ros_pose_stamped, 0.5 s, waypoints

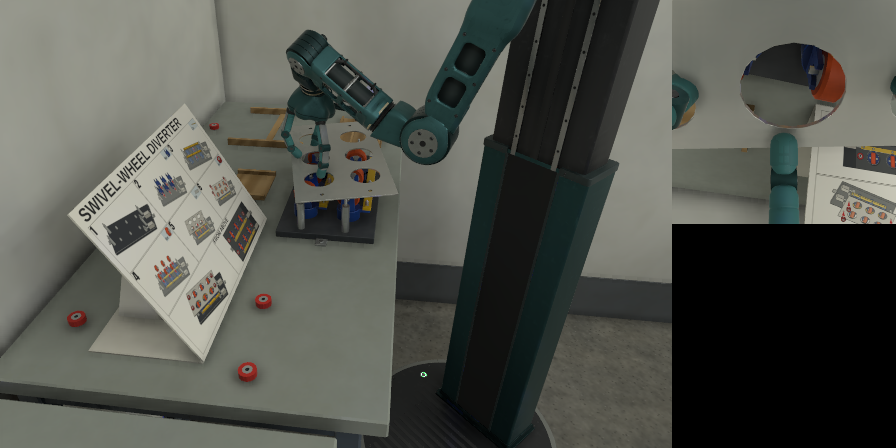R 216 -378 144, 17 -15 -97, 89 46 8, 85, tips 0 -67 152, 69 40 152, -5 3 149. Base. Camera 805 467 632, -53 -65 -55, -78 63 1
pose: {position: {x: 0.2156, y: -0.3782, z: 0.1436}, orientation: {x: 0.521, y: 0.846, z: -0.021, w: 0.114}}
gripper: {position: 0.0845}
thumb: {thumb_x: 0.0000, thumb_y: -0.0673, thumb_z: 0.1519}
index: {index_x: 0.0685, index_y: 0.0396, index_z: 0.1521}
middle: {middle_x: -0.0045, middle_y: 0.0026, middle_z: 0.1492}
base: {forward: 0.0000, left: 0.0000, turn_left: 0.000}

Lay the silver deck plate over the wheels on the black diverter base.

pose: {position: {x: 0.1859, y: -0.4320, z: 0.1251}, orientation: {x: 0.616, y: 0.777, z: -0.024, w: 0.129}}
gripper: {position: 0.0700}
thumb: {thumb_x: 0.0000, thumb_y: -0.0264, thumb_z: 0.1479}
index: {index_x: 0.0144, index_y: 0.0075, index_z: 0.1490}
middle: {middle_x: -0.0026, middle_y: 0.0017, middle_z: 0.1495}
